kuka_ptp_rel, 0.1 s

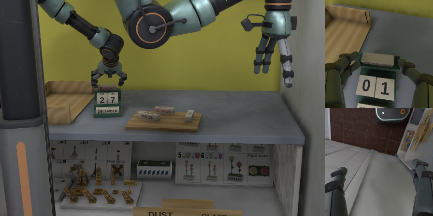R joints 15 -9 100 -10 -115 -92, 482 -188 288, 0 0 -100, 0 100 0, 126, tips 0 -75 146, 12 74 147, -12 74 147. L joints -39 33 91 -17 -66 -156, 153 590 105, -3 70 -72, 100 -4 -8, 78, tips 0 48 146, 12 -47 147, -12 -47 147. Torso joints 945. Base. Camera 21 -1159 519, 19 94 -29, 98 -20 -1

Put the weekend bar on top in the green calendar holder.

R: PTP_REL {A1 0.00, A2 0.05, A3 0.01, A4 0.07, A5 -0.02, A6 0.01}
L: PTP_REL {A1 -1.36, A2 -0.44, A3 2.95, A4 -2.22, A5 -2.37, A6 0.49}
L: GRIP(78.2)
